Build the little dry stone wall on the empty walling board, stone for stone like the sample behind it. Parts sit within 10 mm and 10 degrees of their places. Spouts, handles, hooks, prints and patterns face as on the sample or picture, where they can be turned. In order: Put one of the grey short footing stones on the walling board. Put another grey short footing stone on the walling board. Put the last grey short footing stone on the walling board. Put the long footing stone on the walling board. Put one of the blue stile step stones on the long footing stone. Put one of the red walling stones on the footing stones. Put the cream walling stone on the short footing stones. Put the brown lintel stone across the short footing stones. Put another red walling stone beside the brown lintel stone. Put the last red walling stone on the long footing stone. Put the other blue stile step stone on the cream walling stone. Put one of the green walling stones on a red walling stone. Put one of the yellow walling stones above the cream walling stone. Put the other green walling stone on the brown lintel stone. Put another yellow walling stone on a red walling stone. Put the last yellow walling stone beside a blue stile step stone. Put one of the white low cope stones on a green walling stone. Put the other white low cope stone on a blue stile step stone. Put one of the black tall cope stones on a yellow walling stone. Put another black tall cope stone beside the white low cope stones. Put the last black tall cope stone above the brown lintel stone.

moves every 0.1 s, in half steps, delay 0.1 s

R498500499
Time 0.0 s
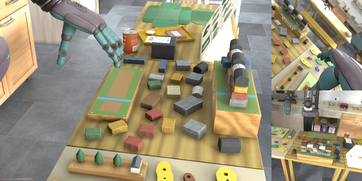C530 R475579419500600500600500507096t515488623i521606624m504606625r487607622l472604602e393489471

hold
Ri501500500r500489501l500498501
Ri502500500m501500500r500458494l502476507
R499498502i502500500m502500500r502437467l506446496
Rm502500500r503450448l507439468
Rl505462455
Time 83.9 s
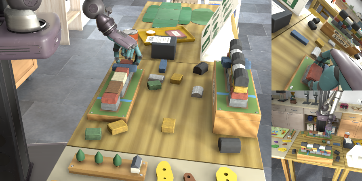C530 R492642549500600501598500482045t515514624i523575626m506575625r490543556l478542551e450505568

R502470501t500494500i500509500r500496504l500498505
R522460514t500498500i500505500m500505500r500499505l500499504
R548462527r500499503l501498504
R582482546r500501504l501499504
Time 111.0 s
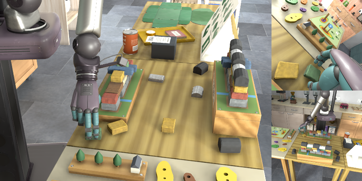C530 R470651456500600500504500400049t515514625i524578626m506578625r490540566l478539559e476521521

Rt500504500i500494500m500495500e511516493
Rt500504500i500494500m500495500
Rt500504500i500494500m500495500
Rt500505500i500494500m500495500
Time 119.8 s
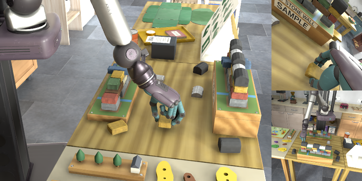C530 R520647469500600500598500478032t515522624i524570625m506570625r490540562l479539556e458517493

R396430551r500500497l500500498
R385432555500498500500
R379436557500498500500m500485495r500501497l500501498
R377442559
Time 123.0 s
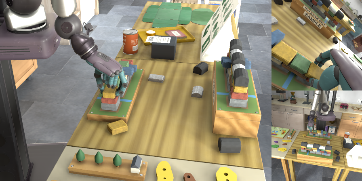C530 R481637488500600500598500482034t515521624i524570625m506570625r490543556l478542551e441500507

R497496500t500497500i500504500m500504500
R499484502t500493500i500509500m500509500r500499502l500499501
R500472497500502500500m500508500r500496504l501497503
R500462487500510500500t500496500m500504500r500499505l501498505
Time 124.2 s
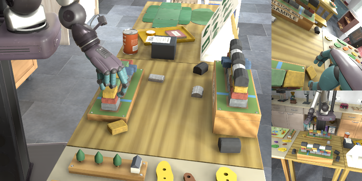C530 R483629473500600501582500443049t515515624i524579625m506579625r490541565l478539559e439497513

R506546453500550500500
R504552461500550500500
R503556469499548502500
R502554476497544500500
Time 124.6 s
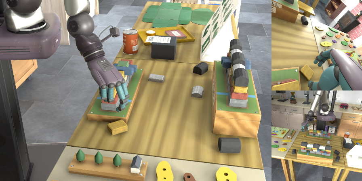C530 R484637466500600501564501423049t515515624i524579625m506579625r490540566l479539560e454504515

R501548483497538500500
R500540487497528500500
R499532492500520500500
R500520494500512500500
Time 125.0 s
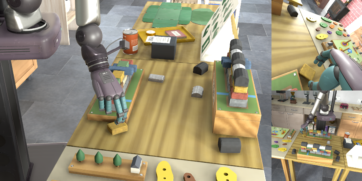C530 R485645463500600500549500413049t515515624i524579625m506579625r490540566l479539560e465511518

hold
hold
R497500500
hold
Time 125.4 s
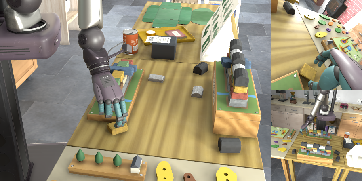C530 R485646463500600500546501411049t515515624i524579625m506579625r490540566l479539560e467513519

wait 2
R497510500t500501500i500499500
R499522502t500506500i500497500m500497500r500500499l500500499
R500532500498500499500t500501500i500499500m500499500r499500500
R500536500t500506500i500497500m500497500r500500499
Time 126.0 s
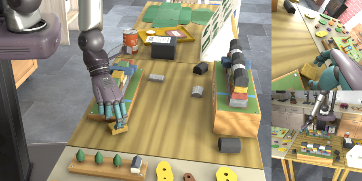C530 R485649463500600500546500411044t515518624i524577626m506577625r490540566l479539559e469515518

R500530500t500498500i499500500m500501500r500500501
R499524502i500501500m500501500l500500501
Rt500497500i500501500m500501500
hold
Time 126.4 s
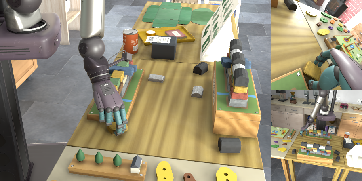C530 R485653463500600500546500411046t515517624i524577626m506578625r490540566l479539560e473519516

hold
hold
R498502499t500506500i500494500m500494500
Rt500512500i500488500m500488500
Rt500512500i500488500m500488500
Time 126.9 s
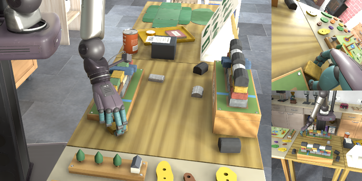C530 R485654463500600500546500411036t515521624i524572626m506572625r490540567l479539560e473519516

Rt500505500i500499500m500496500
R499502502t501512497i499496498m499497498r500500498l500500498
Rt502524493i498490497m499491496r500500497
Rt503531489i498484495m499486494r500500497l501500497
Rr500500497
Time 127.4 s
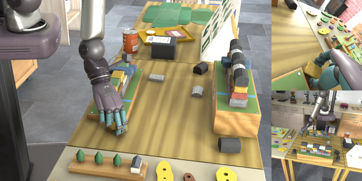C530 R485654463500600500546500411033t515523624i523571625m506571625r490540564l478539558e473520516

R497492500t503531489i498482495m500484494r500500497l501501497
R497478500r500500497
R499456502500498500500r500500497l500500498
R498430506500494500500r500500497l500500498
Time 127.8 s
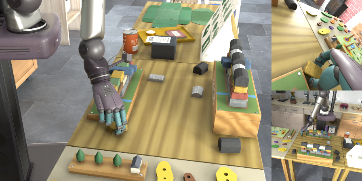C530 R485652463500600500546500411032t515523624i523570625m507570625r490540561l479540555e471517517

R501404517500486500500
R500384534500476500500r500501498l500501498
R502378557500468500500
R504386579500462500500
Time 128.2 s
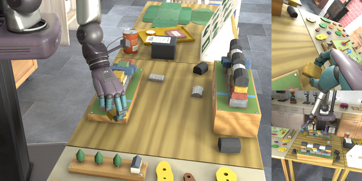C530 R485637466500600500554500416032t515523624i523570625m507570625r491541558l479540553e456503523

R507404603500460500500r499501498l500501499
R509424620500458500500
R508446633500460500500
R509466641503460500500r500502499l500500499
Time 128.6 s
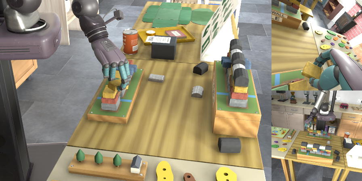C530 R486622482500600499571499429032t515523624i523570625m507570625r490542556l478542551e436493534

R509482644503460500500
R511496645503460500500
R511506645500460500500
R511514645500458500500
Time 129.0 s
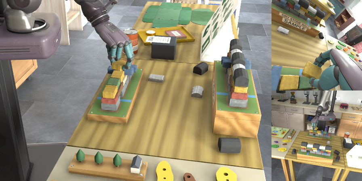C530 R488619505500600500585500447032t515523624i523570625m507570625r490543556l478542551e428491542

R511522645500458500500
R511528642501458498500
R510532634503462500500
R507532619503468500500e531516553
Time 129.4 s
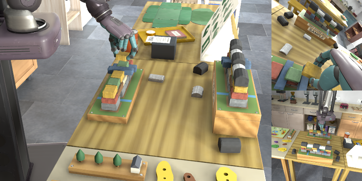C530 R490623528500600499595499468032t515523624i523570625m507570625r490543556l478542551e430492549

R507528595503476500500e528518550
R503522571500484500500e524516543
R502514544500490500500e514510527
hold
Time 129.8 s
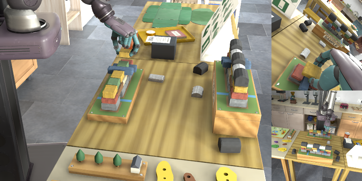C530 R491628544500600500598500480032t515523624i523570625m507570625r490543556l478542551e434494557

R499502507
hold
hold
hold
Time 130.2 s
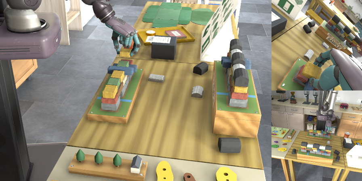C530 R491629545500600500598500482032t515523624i523570625m507570625r490543556l478542551e434495558

R498498499
R498504499501500498500i499484496
R498514499
R497526497503500497500
R497534497
R495534496
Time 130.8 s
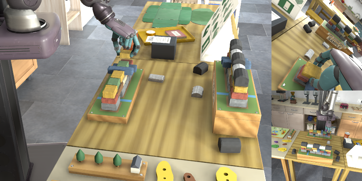C530 R491631545501600500598499482032t515523624i524570625m507570625r490543556l478542551e440497559

R498528496
R498518496
hold
hold
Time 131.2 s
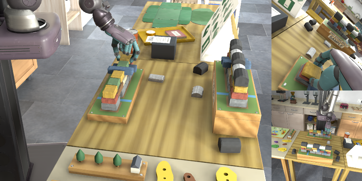C530 R491636545502600501598498482032t515523624i524570625m507570625r490543556l478542551e445500560

hold
Rt503524493i499488497m499488496
R498500499t501508498i500496499m499496499
R498498499t500499500i500501500m500501500
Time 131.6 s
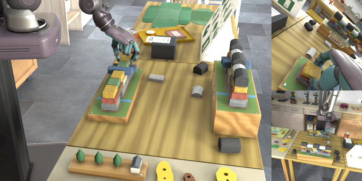C530 R491636545502600501598498482032t515523624i524570625m507571625r490543556l478542551e445500560

R498496499t500497500i500503500m500503500
R498484499t500496500i500505500m500505500
R503470497t500484500i500517500m500516500r500498504l500499504
R524456497500502500500t500486500i499514500m500513500l500499503
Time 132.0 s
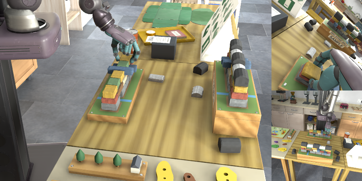C530 R491635545502600501598499482041t515518624i524575625m507575626r490543556l478541551e443498559

R551452496500504500500t500491500i499508500r500498507l501498505
R586464497500508500500t500499500m499501500r500500504l500500503
R612486495499510502500r500500504l500500503
R619526496499512502500r500500502l500500502
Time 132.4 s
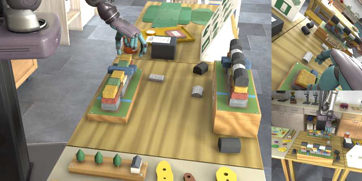C530 R500628545502600501598499479064t514507624i523586626m506586626r490541563l478540556e440497558

R612558495499512502500r500500502
R585580496499512502500r500500502l501500501
R561584496500510500500l501500501
R535570498r500499501
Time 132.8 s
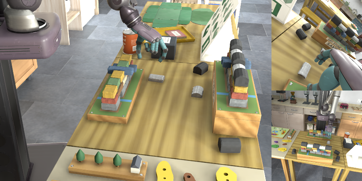C530 R517637544500600500596500473063t514508625i523586626m506586626r490541565l478540558e456507564

R520552498500504500500l500500501
R510530498l500499501
hold
hold
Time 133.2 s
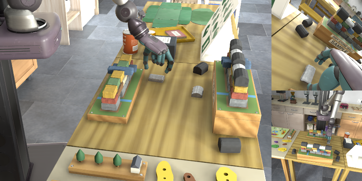C530 R521645544500600500596500471063t514508625i523586626m506586626r490540566l478539559e462513566

hold
hold
R498512499
R498524499501502498500
R498536499
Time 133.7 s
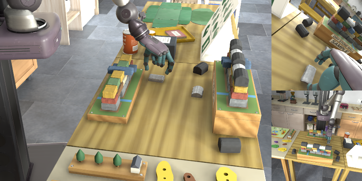C530 R521646544500600500596500471063t514508625i523586626m506586626r490540566l478539559e464514566

R500536497
R498532496
R500524497
R498514499
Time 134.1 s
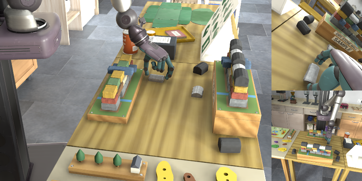C530 R521652544500600500595500470063t514508625i523586626m506586626r490540566l478539559e468519566

hold
hold
R498500499
hold
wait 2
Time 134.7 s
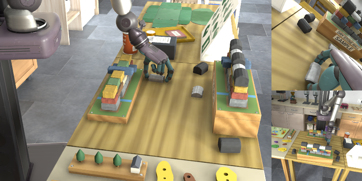C530 R521654544500600500595500470063t514508625i523586626m506586626r490540566l478539559e469519567

R498500499t501505500i500495500m500494500
Rt501511500i500489500m500488500
R498502499t500511500i500489500m500488500
Rt500500499i500501500m500500499
Rt501512498i500498499m500496498r500500499l501500499
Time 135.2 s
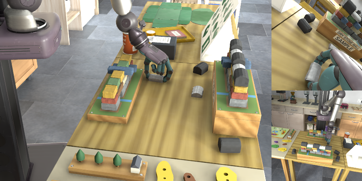C530 R521654544500600500595500470052t515511625i524579626m506579626r490540566l478539559e469520567

Rt502525496i499492499m500491497r500500497l501500497
Rt502532494i499486498m500485496
Rt502530494r500500497l501500497
Rt502531492i499482497m500481495r500500497l501501497
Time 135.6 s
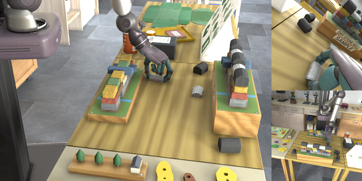C530 R521654544500600500595500470050t516515624i524580625m506580625r490540563l479539556e469520567

Rr500500497
Rr500500497l500500498
R498500496t502532492i498483497m499482495r500500497l500500498
hold
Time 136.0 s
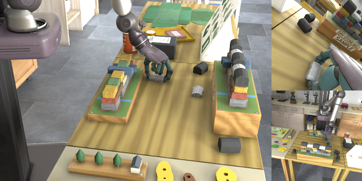C530 R521654544500600500595500470049t516514624i524579625m507579625r491540559l479539553e469520567

hold
Rr500501499l500501499
R498500499
hold
R498492499r499501499l500501499
R498478499
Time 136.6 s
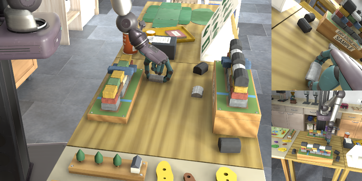C530 R521654544500600500595500470049t516514624i523579625m506579625r490541557l479541552e469520566

R497462497500494500500
R495446493500482500500r500502499
R491438489500470500500
R486434483500460500500
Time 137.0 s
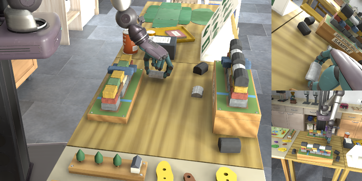C530 R520647543500600500597500477049t516514624i523579625m506579625r490542556l478541551e465513561

R481434479500452500500
R477438475501450498500
R472442468501448498500
R467448464501448498500
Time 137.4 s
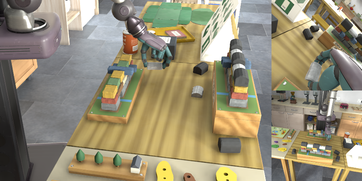C530 R517638540500600500600500503049t516514624i523579625m506579625r490543556l478541551e459504541

R464452462500448500500e439470362
R461460459500450500500e437480373
R460466458500450500500e436488381
R461472456500452500500e442494401
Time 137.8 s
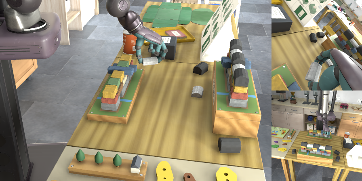C530 R511631534500600500595500531049t516514624i523579625m506579625r490543556l478541551e449499520

R461476454500452500500e454494437
R458482454500452500500e468494470
R452486452500450500500
R448490451500448503500
